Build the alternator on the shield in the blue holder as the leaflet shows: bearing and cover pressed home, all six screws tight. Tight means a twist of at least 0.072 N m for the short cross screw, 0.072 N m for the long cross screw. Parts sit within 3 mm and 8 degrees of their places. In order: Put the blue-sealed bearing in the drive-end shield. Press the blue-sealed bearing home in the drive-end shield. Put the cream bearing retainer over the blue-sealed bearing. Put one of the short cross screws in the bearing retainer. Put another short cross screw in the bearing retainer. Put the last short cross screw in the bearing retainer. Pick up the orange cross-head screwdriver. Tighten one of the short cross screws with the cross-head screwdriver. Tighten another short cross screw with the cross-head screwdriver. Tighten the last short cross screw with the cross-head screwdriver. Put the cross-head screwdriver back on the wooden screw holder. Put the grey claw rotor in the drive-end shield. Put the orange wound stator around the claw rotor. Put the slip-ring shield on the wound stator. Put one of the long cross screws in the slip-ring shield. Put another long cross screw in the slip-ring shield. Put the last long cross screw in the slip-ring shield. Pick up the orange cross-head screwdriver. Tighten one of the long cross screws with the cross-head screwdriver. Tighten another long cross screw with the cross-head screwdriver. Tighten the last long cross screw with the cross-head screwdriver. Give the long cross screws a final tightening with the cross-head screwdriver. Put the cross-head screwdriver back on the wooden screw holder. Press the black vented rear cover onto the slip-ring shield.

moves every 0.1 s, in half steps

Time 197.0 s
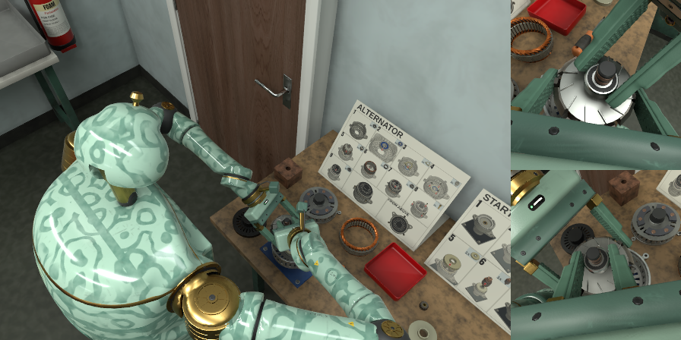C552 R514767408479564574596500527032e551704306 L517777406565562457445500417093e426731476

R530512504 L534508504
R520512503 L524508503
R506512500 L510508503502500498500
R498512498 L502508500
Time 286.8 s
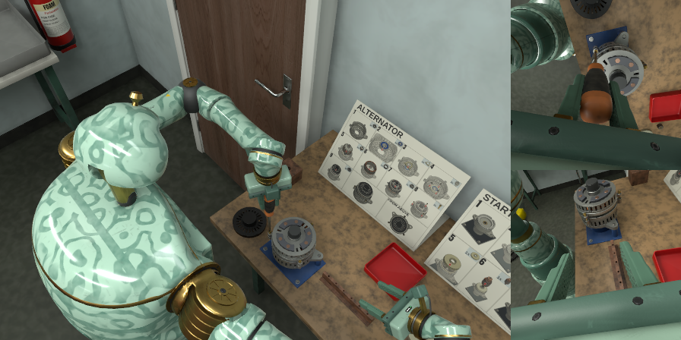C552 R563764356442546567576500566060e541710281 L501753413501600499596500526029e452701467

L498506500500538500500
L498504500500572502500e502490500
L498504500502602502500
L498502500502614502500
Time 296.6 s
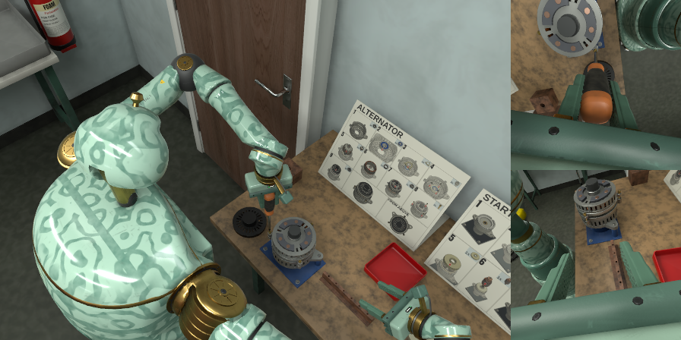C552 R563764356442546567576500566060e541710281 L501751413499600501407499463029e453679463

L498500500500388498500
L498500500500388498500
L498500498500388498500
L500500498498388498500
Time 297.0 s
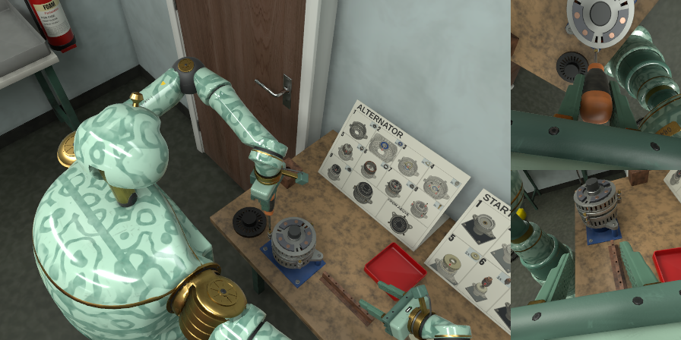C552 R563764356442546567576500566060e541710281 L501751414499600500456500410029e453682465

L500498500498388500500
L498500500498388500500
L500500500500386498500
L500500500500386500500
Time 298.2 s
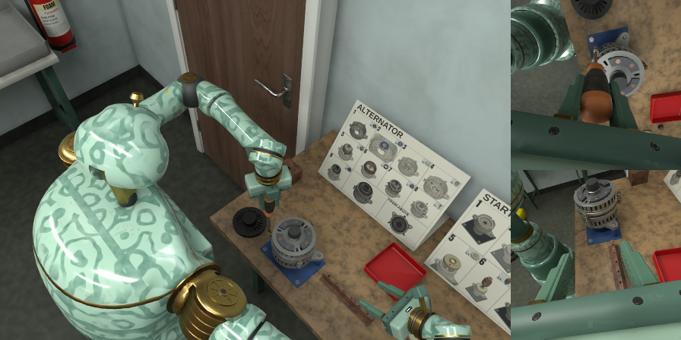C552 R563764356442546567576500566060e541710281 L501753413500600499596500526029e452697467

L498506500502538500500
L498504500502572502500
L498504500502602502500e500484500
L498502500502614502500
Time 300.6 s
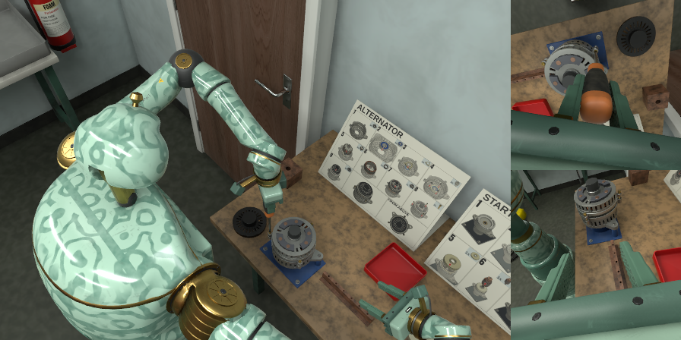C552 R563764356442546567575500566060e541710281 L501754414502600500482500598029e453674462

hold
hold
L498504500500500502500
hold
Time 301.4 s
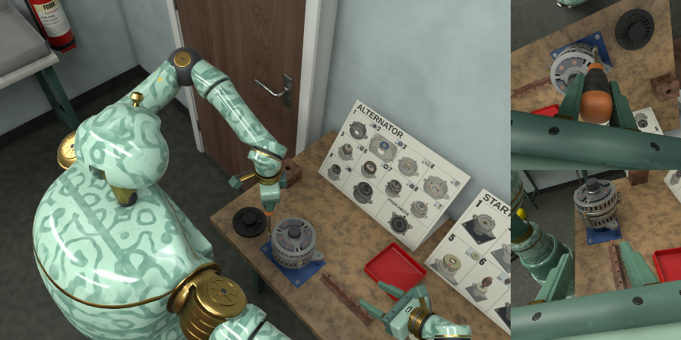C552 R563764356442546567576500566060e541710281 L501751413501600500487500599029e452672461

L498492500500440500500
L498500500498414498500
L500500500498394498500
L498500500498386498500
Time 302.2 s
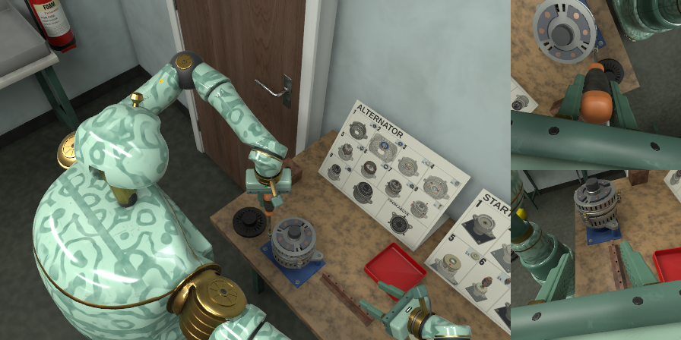C552 R563764356442546567576500566060e541710281 L501751413500600501401500489029e453676462

L498500500498382498500
L498500500500382498500
L498500498500384500500
L500500500500384500500
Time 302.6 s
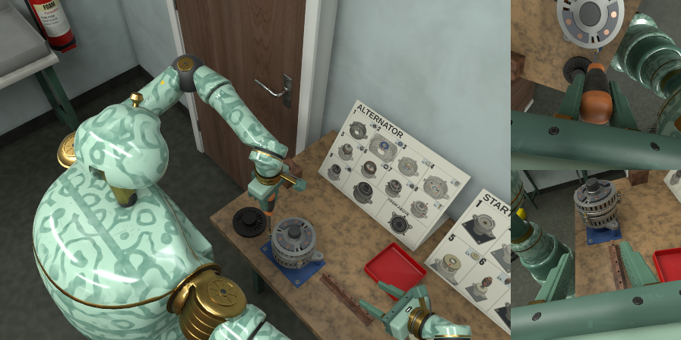C552 R563764356442546567576500566060e541710281 L501751413498600500445500416029e453679464

L500502500498384498500
L500500500500384498500
L498502500500390500500
L498508498500432498500
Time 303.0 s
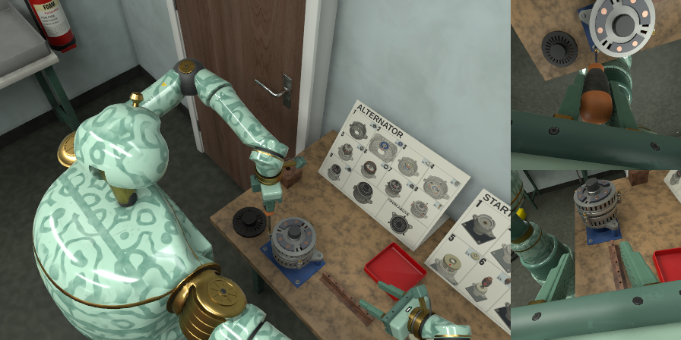C552 R563764356442546567576500566060e541710281 L501752414499600500523500403029e453683465

L498514498
L498510500500514500500
L500504502500538500500
L498504502502568502500
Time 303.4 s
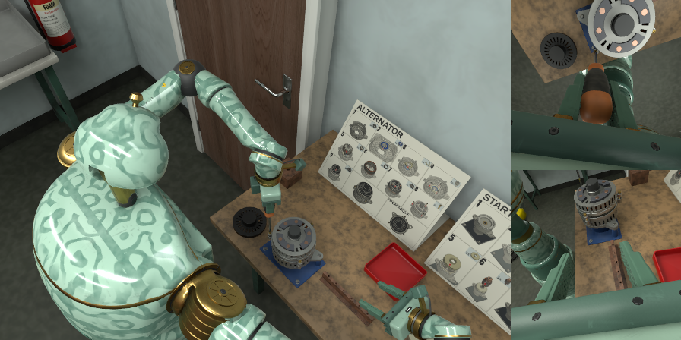C552 R563764356442546567575500566060e541710281 L501754413499600499508499400029e453684465

L500504500502592502500
L498504500502604502500
L498504500502606500500
L498504502500606500500
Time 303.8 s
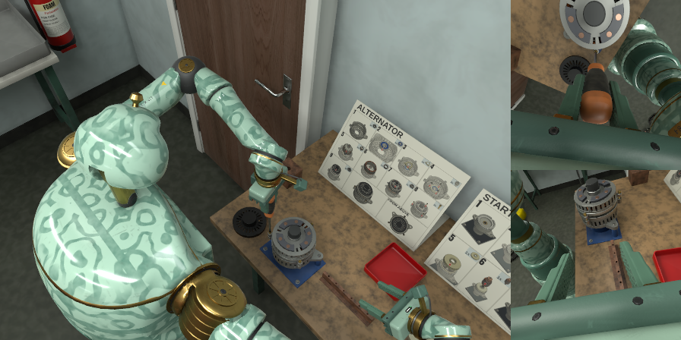C552 R563764356442546567575500566060e541710281 L501754413499600501437500423029e453680463

L500504502500606502500
L500504500502606502500
L498504500502606500500
L498504500502606500500
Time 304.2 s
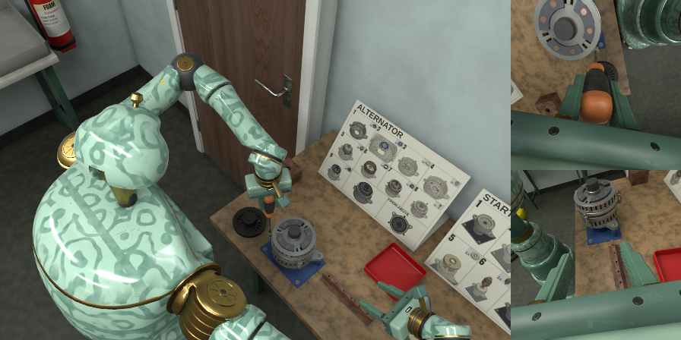C552 R563764356442546567575500566060e541710281 L501754414500600501401500490029e453677462

L500504500500606502500
L500504500500606502500e500500500
L498504500502606502500
L498504500502606502500
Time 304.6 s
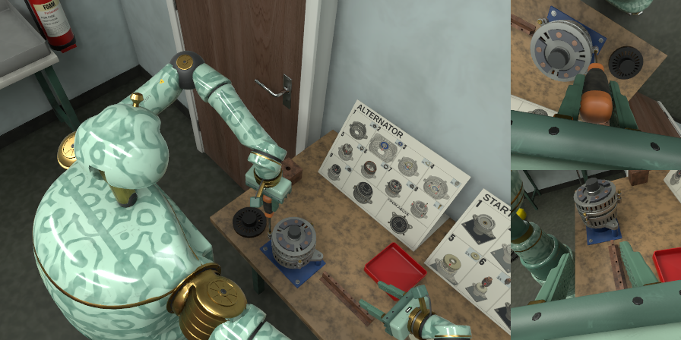C552 R563764356442546567576500566060e541710281 L501754414501600501417500555029e453676462

L498504500500598502500
L498504500500562502500
hold
L498504498500504500500
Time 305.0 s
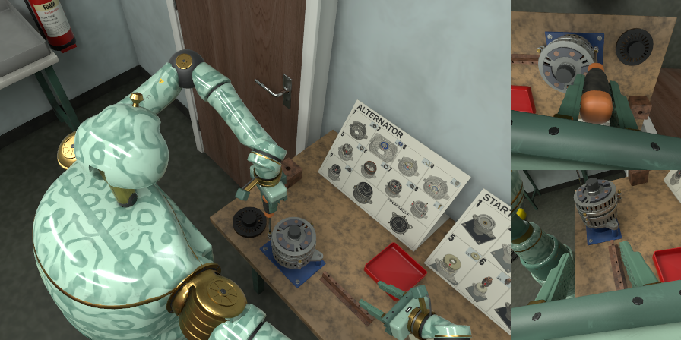C552 R563764356442546567576500566060e541710281 L501754414501600501450500587029e453674462

hold
L498502500
L498500500500492500500
L498494500500486502500
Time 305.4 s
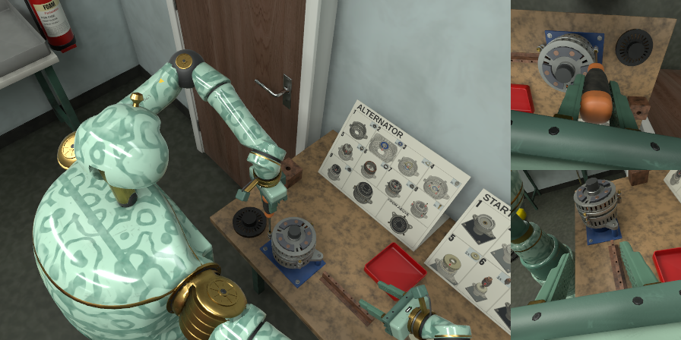C552 R563764356442546567575500566060e541710281 L501754413501600501448500585029e453674461

L498486500500486502500
L498476502500482500500
L502470506500450498500
L507470512498414500500
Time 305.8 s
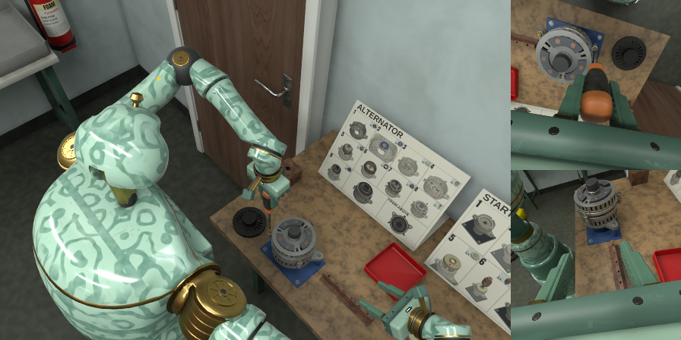C552 R563764356442546567575500566060e541710281 L501749414501600501431500573029e452672462

L517474521498396500500
L524478528500392498500
L534482530500392498500
L542484531500394498500
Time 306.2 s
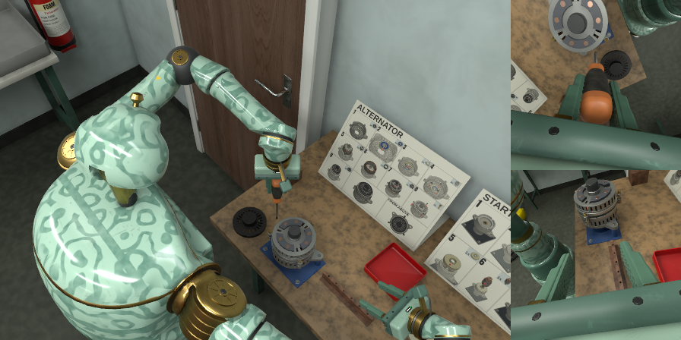C552 R563764356442546567576500566060e541710281 L508744420499600501400499492029e452672462

L549488525500394498500
L553490517500394498500
L556492509500394498500
L556494501500392498500
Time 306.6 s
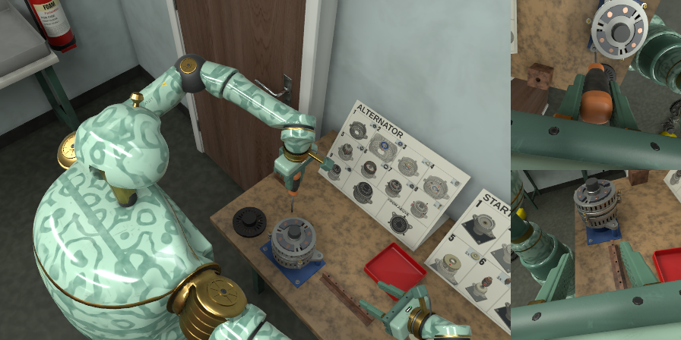C552 R563764356442547567576500566060e541710281 L518743424498600500429499430029e456674457

L553498493500392498500
L549502487502394496500
L541506483502394496500
L533510480500394498500
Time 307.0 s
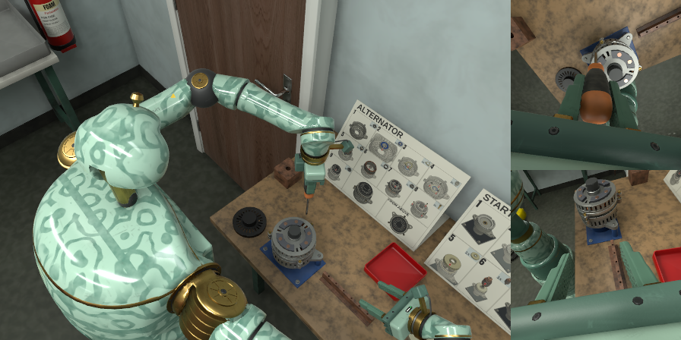C552 R563764356442547567576500566060e541710281 L530743421498600500512500401029e463678448

L521518483500394498500
L513522489500400498500
L504514494500438498500
L500502498500478498500
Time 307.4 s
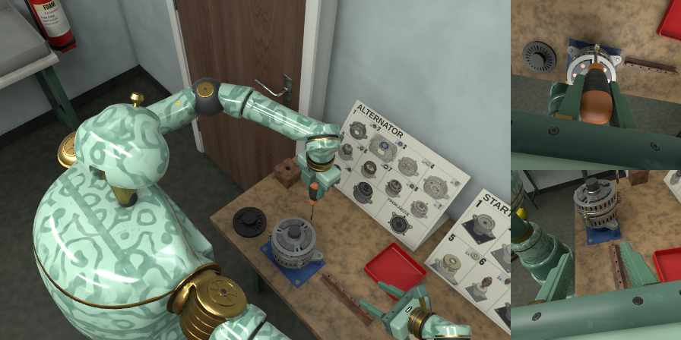C552 R563764356442546567575500566060e541710281 L532747419499600499564500423029e466682445

hold
hold
L500508500500500500500
L502514500
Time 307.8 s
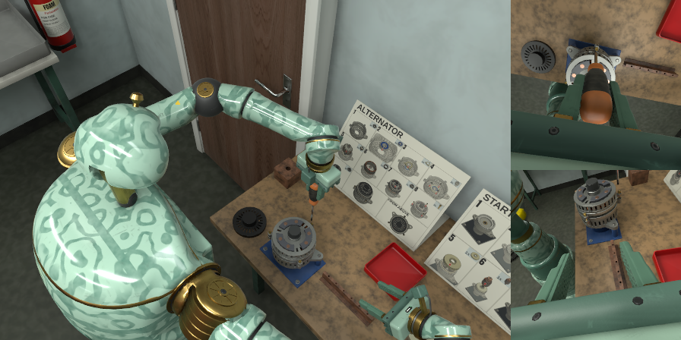C552 R563764356442546567576500566060e541710281 L532748419499600499565500424029e466682445

L504516500
L502514500500498500500
L500510498
L500508500
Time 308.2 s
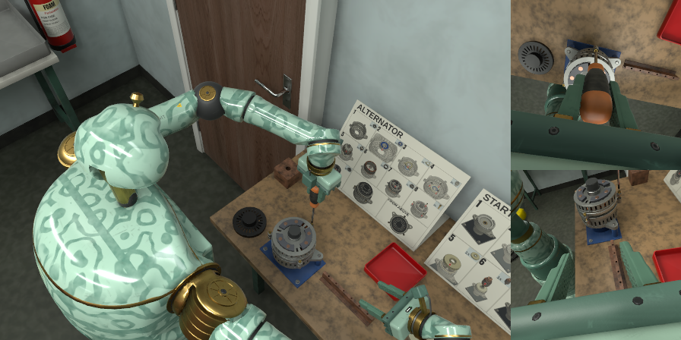C552 R563764356442546567575500566060e541710281 L533751419499600499565500424029e467685444

L500510500
L500514500500504500500
L500510500500518500500
L498506500500538500500
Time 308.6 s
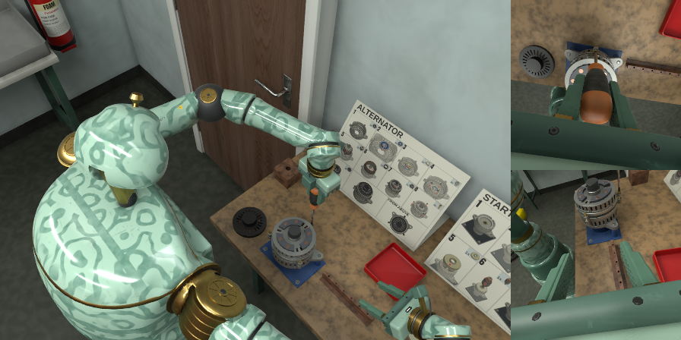C552 R563764356442546567576500566060e541710281 L533753419499600499558500419029e467686444

L498504500500568500500
L500504500500594500500
L500504500500606502500
L500504500500610502500
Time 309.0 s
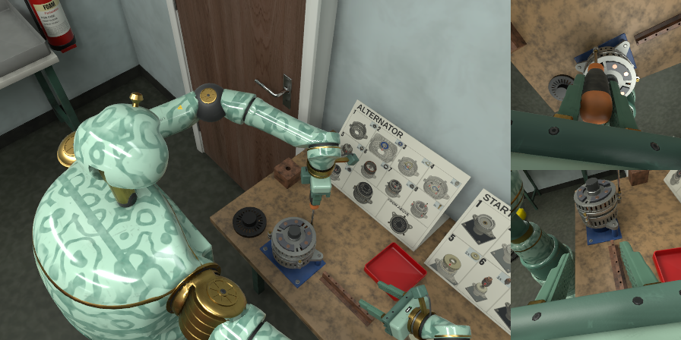C552 R563764356442546567576500566060e541710281 L533753419498600500493500400029e467685443

L500504500500610500500
L500504500500610500500
L500504500500610500500
L500504500500610500500
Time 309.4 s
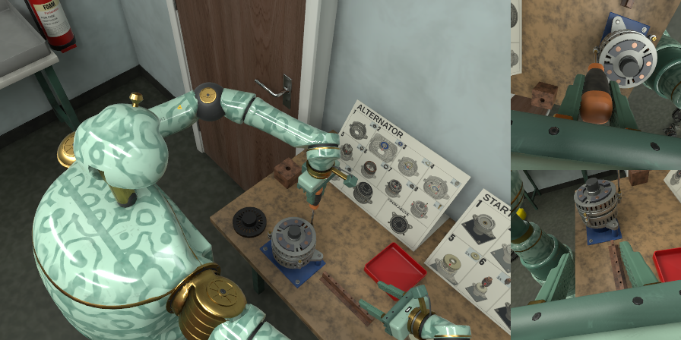C552 R563764356442546567575500566060e541710281 L533753419499600501422500437029e467684443

L502504500500610500500
L502504500500610502500
L502504500500610500500
L500504500500610500500
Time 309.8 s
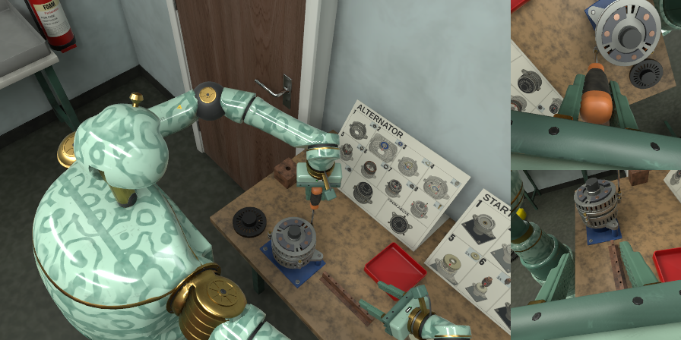C552 R563764356442546567575500566060e541710281 L533753419499600501400499503029e467683443

L500504500500610500500
L500504498500610500500
L500504498500610502500
L500504498500602502500
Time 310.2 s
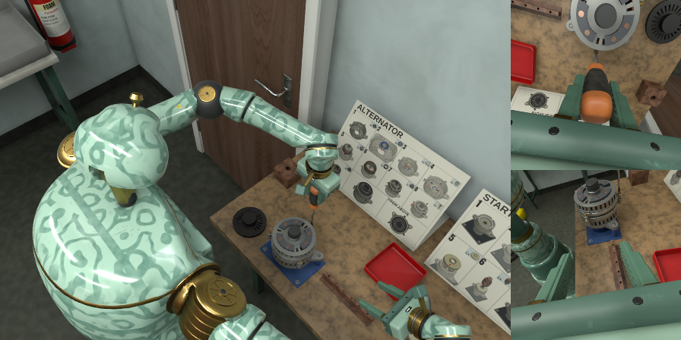C552 R563764356442546567576500566060e541710281 L533753419501600501441499581029e467683443

L500504500500564500500
L500504500498524500500
hold
hold
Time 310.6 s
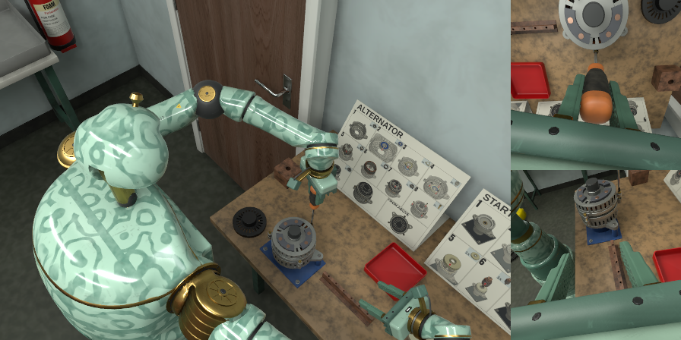C552 R563764356442546567576500566060e541710281 L533753419501600501457500591029e467683443

L500490498500498500500
L500480498500490500500
L498482500498466498500
L498492500498442498500
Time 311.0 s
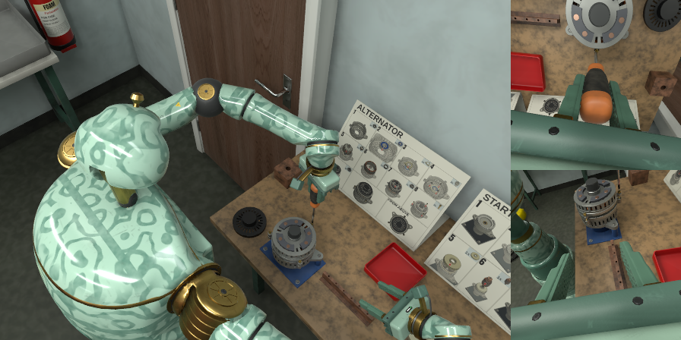C552 R563764356442546567575500566060e541710281 L533751419501600500447500585029e466681443

L498498500500418500500
L498500500500398500500
L500500500500390498500
L498500500498388498500
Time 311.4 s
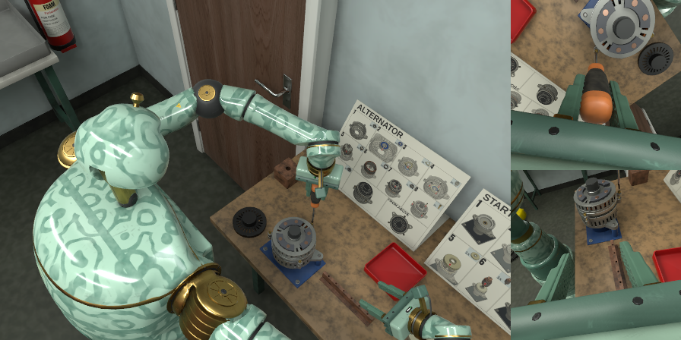C552 R563764356442546567576500566060e541710281 L533751419500600501402500520029e467681443

L498498500498388498500e502510504
L498498500500388498500
L498500500500388498500
L498502500500388498500
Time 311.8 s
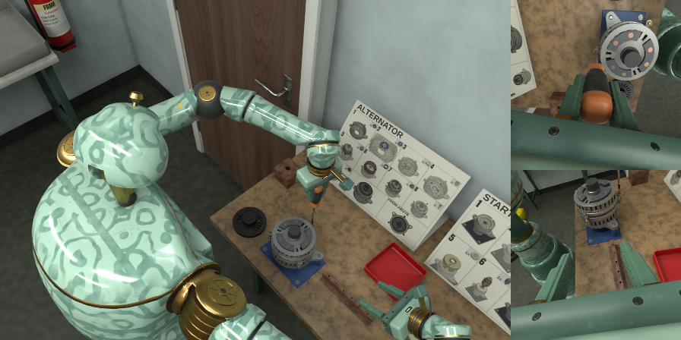C552 R563764356442546567575500566060e541710281 L533751419499600501420500440029e467683443

L500500500500388498500
L500498500500388498500
L498498500500388498500
L498500500500388498500
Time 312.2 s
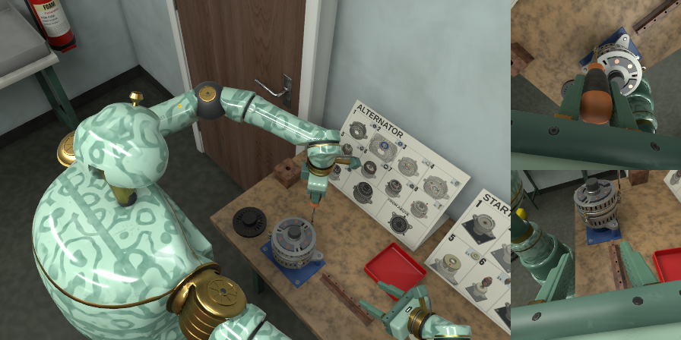C552 R563764356442546567575500566060e541710281 L533751419499600500481500402029e467684443

L498500498498388498500
L500500500498388498500
L500500500500388498500
L498500500500388498500
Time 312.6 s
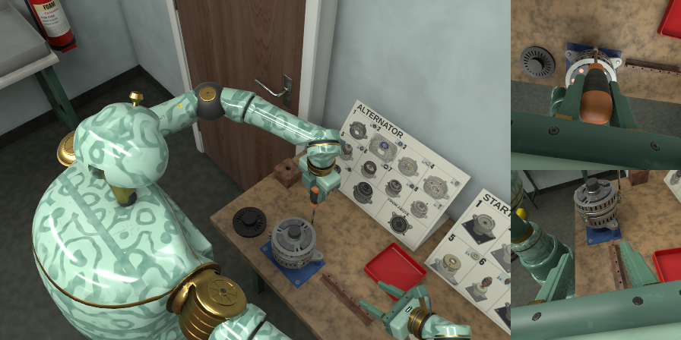C552 R563764356442546567576500566060e541710281 L533751419499600499560500420029e467685444

L498498498500388498500
L498498500498388500500
L498500500498386500500
L500500500500386498500
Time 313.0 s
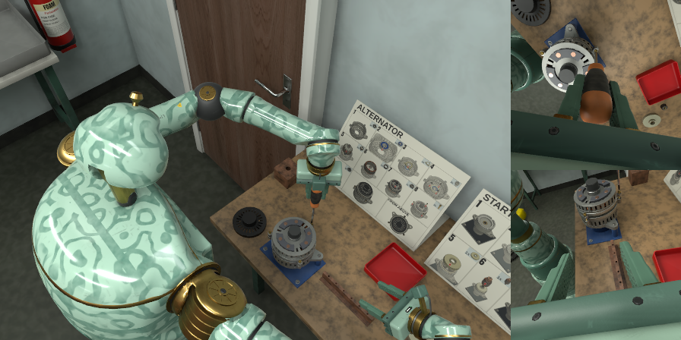C552 R563764356442546567576500566060e541710281 L533751419500600499600500503029e466686445

L500500498500388498500
L498500498500396498500
L498508500498434500500
L500514502498480500500
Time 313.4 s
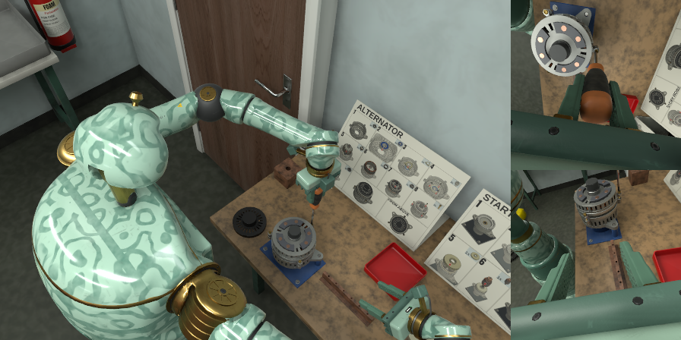C552 R563764356442546567576500566060e541710281 L533753419500600499581500559029e466687446

L500510502500514500500
L498506498500538500500
L498506498500572500500
L498506500500602502500
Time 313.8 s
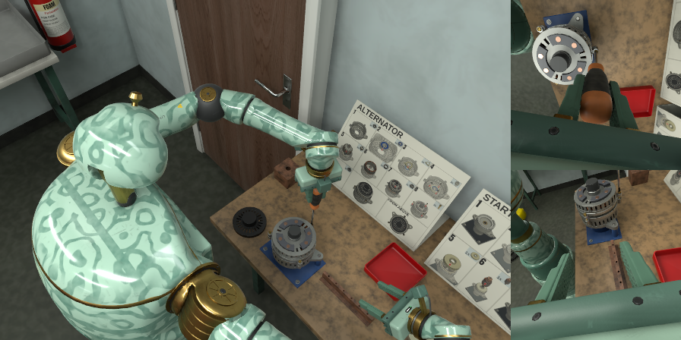C552 R563764356442546567576500566060e541710281 L533753419500600499597500524029e466687446

L500504500500614502500
L498504500502616502500
L498504500502618500500
L498504500502618500500
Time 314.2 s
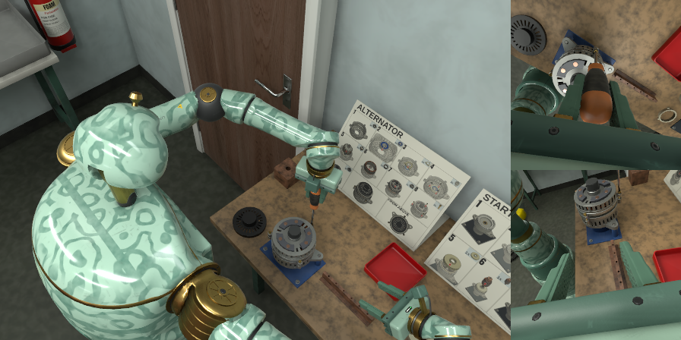C552 R563764356442546567576500566060e541710281 L533753419499600499582500442029e467686445

L500504500502618502500
L500504500502618502500
L500504502500618502500
L500504502500616500500
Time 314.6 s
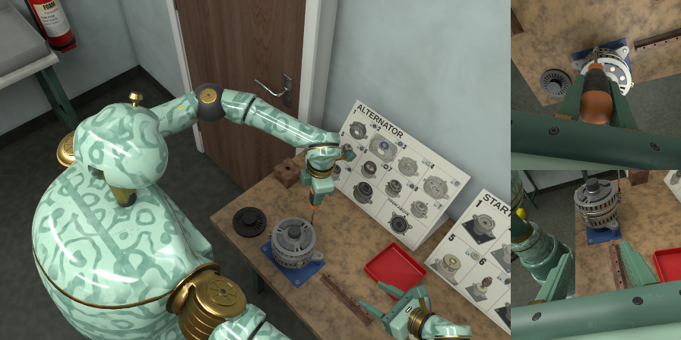C552 R563764356442546567575500566060e541710281 L533753419498600500509500400029e467685443

L500504500500616500500
L500504500500618500500
L502504500500618500500
L502504500500618500500
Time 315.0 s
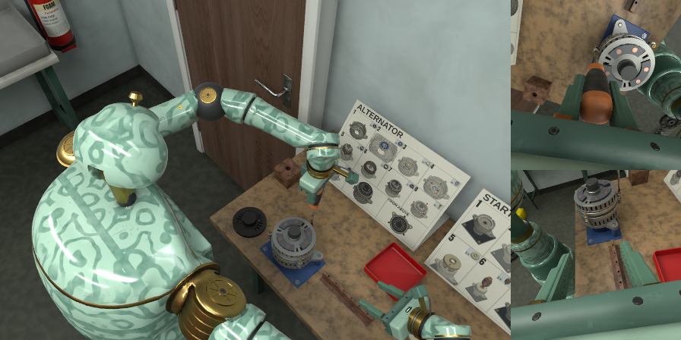C552 R563764356442546567575500566060e541710281 L533753419499600501438500421029e467684443

L502504500500618500500
L500504500500618500500
L500504498500618500500
L502504498500618502500
